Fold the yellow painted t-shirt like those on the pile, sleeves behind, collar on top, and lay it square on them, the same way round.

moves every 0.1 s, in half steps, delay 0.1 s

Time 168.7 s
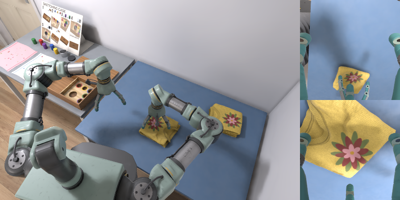C553 R510735393500600500413500550142t500418647i571541647m429541647e562675345 L448703404500600500469500595142t500582646i571459646m429459646e379654396

R537496478500512500500 L542498506500512498500 B497496525
R536498480500512500500 L542498506500512500500 B496496525
R535496478500512500500 L540498505500512500500 B497495525
R535498476500512500500 L540496503500512500500 B497495525
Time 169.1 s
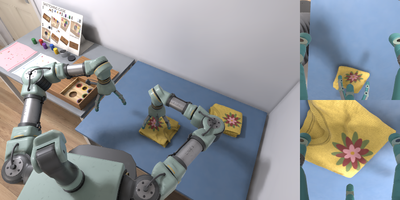C553 R511735393500600500413500550142t500418647i571541647m429541647e564675347 L448703404500600500469500595142t500582646i571459646m429459646e380653390

R537498476500514500500 L542498504500512500500 B497496525
R537498478500512500500 L542498504500512500500 B496496525
R535496478500512500500 L542498504502512498500 B496495526
R535496478500512500500 L542496504502512498500 B497495526
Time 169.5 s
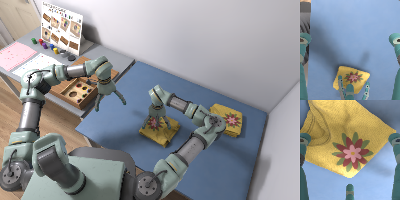C553 R511735392500600500413500550142t500418647i571541647m429541647e566675349 L448703404499600500470500595142t500582646i571459646m429459646e381652385

R537498478500512500500 L542498504502512500500 B497495525
R537498478500512500500 L542498506500512500500 B497496525
R537498478500512500500 L540498505500512500500 B497496525
R535496478500512500500 L538496505500512498500 B497496525
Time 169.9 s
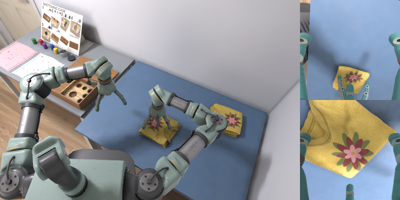C553 R511735392500600500413500550142t500418647i571541647m429541647e568676351 L449703404499600500469500595142t500582646i571459646m429459646e383651379

R533496478500512498500 L538498503500512498500 B497495524
R535496478500512498500 L540498503500512500500 B497495524
R534498480500512500500 L540498503500512500500 B497496524
R534498480500512500500 L540498503500512500500 B497496523
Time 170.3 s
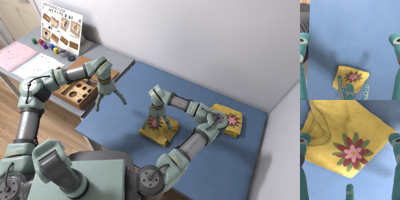C553 R511735392500600500413500550142t500418647i571541647m429541647e570676353 L449703404500600500469500595142t500582646i571459646m429459646e386651374

R530496479500512500500 L536498503500512498500 B497496523
R530496479500512500500 L534496502502510500500 B497496522
R530498481500510500500 L534496502502510500500 B497496522
R530498481500510500500 L534496502500510500500 B497496521
